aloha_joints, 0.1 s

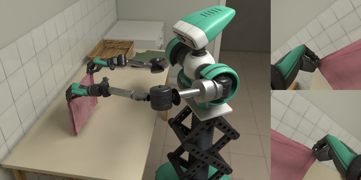R joints 19 48 -6 123 -4 -70 58, 569 -378 265, 60 -23 -76, 65 -41 64, 0, tips 15 45 122, 23 58 127, 2 58 127, -13 47 122, -28 49 110. L joints 100 11 -105 69 14 -28 96, 705 -120 267, 55 -35 -75, -69 31 -65, 0, tips 20 -37 124, 22 -54 127, 5 -51 127, -13 -47 122, -28 -49 109. Torso joints 270. Base. Camera 676 1178 1046, -21 -83 -52, -96 27 -4
[1.753, 0.185, -1.839, 1.202, 0.240, -0.482, 1.680, 0.00, 0.020, -0.037, 0.124, 0.022, -0.054, 0.127, 0.005, -0.051, 0.127, -0.013, -0.047, 0.122, -0.028, -0.049, 0.109, 0.325, 0.846, -0.108, 2.140, -0.064, -1.213, 1.020, 0.00, 0.015, 0.045, 0.122, 0.023, 0.058, 0.127, 0.002, 0.058, 0.127, -0.013, 0.047, 0.122, -0.028, 0.049, 0.110, 0.270, 0.000, 0.000, 0.000]

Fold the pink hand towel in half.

[1.704, 0.257, -1.789, 1.323, 0.123, -0.554, 1.714, 0.00, 0.021, -0.076, 0.102, 0.018, -0.024, 0.112, 0.005, -0.036, 0.118, -0.013, -0.047, 0.122, -0.028, -0.050, 0.109, 0.234, 0.842, -0.091, 2.209, -0.146, -1.211, 1.069, 0.00, 0.021, 0.078, 0.102, 0.018, 0.029, 0.113, 0.005, 0.041, 0.118, -0.013, 0.048, 0.122, -0.028, 0.049, 0.110, 0.269, 0.000, 0.000, 0.000]
